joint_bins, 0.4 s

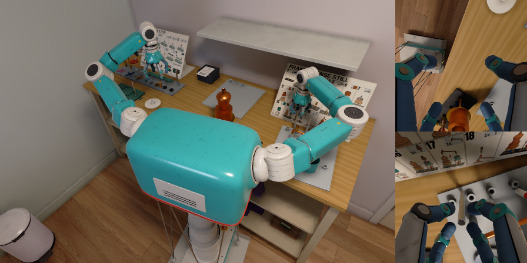R joints 79 58 -67 83 -93 89 19, 555 -304 996, 10 -2 -99, -92 -38 -9, 25, tips 0 -19 123, 19 0 123, 0 19 124, -19 0 123. L joints 80 83 -43 103 -70 115 100, 394 382 1177, 0 0 -100, 57 82 0, 80, tips 0 47 123, 47 0 123, 0 -46 123, -47 0 123. Torso joints 451. Base. Camera -469 -287 1798, 63 35 -70, 41 -91 -8

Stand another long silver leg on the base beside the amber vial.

129 119 127 106 139 138 116 51 128 128 128 128 128 128 128 128 128 128 128 128 128 128 128 128 128 128 128 162 128 128 128 128 128 128 128 128 128 128 128 128 128 128 128 128
